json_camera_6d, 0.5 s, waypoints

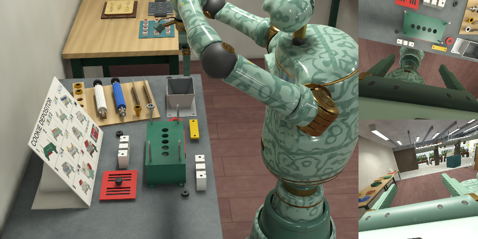R 181 -630 1712, 99 -6 -12, -7 52 -85, 110. L 23 -179 1556, 2 83 56, -1 -56 83, 110. Base. Camera 1125, -2 -83 -56
{"right": {"position": [0.181, -0.630, 1.712], "rotation": [-0.113, -0.851, -0.513, -0.070, 0.522, -0.850], "gripper": 0.110}, "left": {"position": [0.023, -0.179, 1.556], "rotation": [-1.000, 0.026, 0.004, -0.011, -0.557, 0.830], "gripper": 0.110}, "base": [0.000, 0.000, 0.000]}

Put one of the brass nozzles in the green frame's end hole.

{"right": {"position": [0.071, -0.586, 1.741], "rotation": [-0.512, -0.703, -0.494, -0.384, 0.702, -0.600], "gripper": 0.110}, "left": {"position": [0.023, -0.179, 1.556], "rotation": [-1.000, 0.026, 0.004, -0.011, -0.557, 0.830], "gripper": 0.110}, "base": [0.000, 0.000, 0.000]}
